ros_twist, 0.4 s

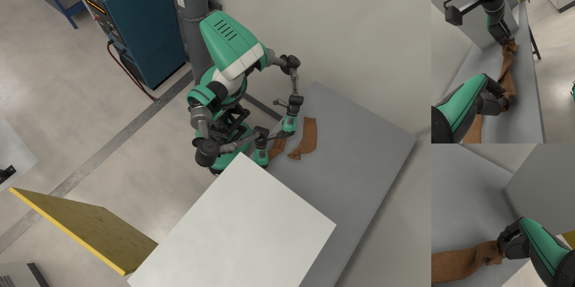R 460 -194 858, 3 -3 -100, 69 -72 4, 0, tips 16 50 120, 23 59 127, 6 55 127, -13 47 121, -27 49 109. L 440 48 849, 2 -5 -100, -45 89 -5, 0, tips 18 -51 119, 21 -61 127, 5 -51 124, -13 -48 122, -28 -50 109. Base. Camera 539 -602 1993, -30 28 -91, 76 65 -5

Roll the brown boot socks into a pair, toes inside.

right_twist: {linear: {x: 0.099, y: 0.113, z: 0.069}, angular: {x: 0.01, y: 0.00, z: 0.21}}
right_gripper: {position: 0.000}
right_thumb: {thumb_x: 0.000, thumb_y: 0.000, thumb_z: 0.000}
right_index: {index_x: 0.000, index_y: 0.000, index_z: 0.000}
right_middle: {middle_x: 0.000, middle_y: 0.000, middle_z: 0.000}
right_ring: {ring_x: 0.000, ring_y: 0.000, ring_z: 0.000}
right_little: {little_x: 0.000, little_y: 0.000, little_z: 0.000}
left_twist: {linear: {x: 0.077, y: 0.114, z: 0.078}, angular: {x: -0.02, y: -0.01, z: 0.00}}
left_gripper: {position: 0.000}
left_thumb: {thumb_x: 0.002, thumb_y: -0.003, thumb_z: -0.002}
left_index: {index_x: 0.000, index_y: 0.000, index_z: 0.000}
left_middle: {middle_x: -0.001, middle_y: 0.003, middle_z: -0.001}
left_ring: {ring_x: 0.000, ring_y: 0.004, ring_z: 0.000}
left_little: {little_x: 0.000, little_y: 0.002, little_z: 0.000}
cmd_vel: {linear: {x: 0.000, y: 0.000}, angular: {z: 0.000}}
